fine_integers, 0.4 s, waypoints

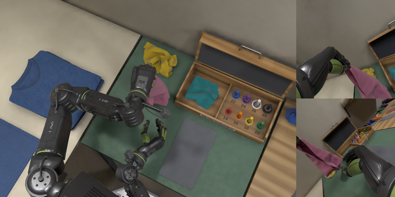R 426 47 1007, 84 49 -24, 51 -86 1, 21, tips 15 29 125, 21 65 125, 4 65 125, -13 66 121, -28 68 110. L 541 102 1183, 52 12 -85, -82 -19 -53, 0, tips 13 -41 125, 22 -49 125, 3 -50 125, -13 -47 122, -28 -49 109. Base. Camera 84 -174 2371, 29 19 -94, 45 -89 -4
42595,4740,100699,-21670,-6010,-17056,2106,1518,2881,12467,2076,6489,12502,405,6484,12484,-1264,6552,12147,-2785,6751,10951,54130,10169,118306,-20845,16529,-4736,0,1283,-4080,12488,2175,-4928,12536,345,-4979,12535,-1278,-4715,12178,-2807,-4883,10905,0,0,0

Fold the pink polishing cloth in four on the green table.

42547,4839,100715,-21640,-6021,-17051,2136,1540,2828,12424,2073,6496,12500,407,6467,12477,-1266,6547,12150,-2775,6763,10949,54211,10192,118295,-20847,16524,-4738,0,1962,-7925,10394,1826,-2730,11451,486,-3962,11995,-1277,-4735,12170,-2792,-4965,10902,-1,-5,-1
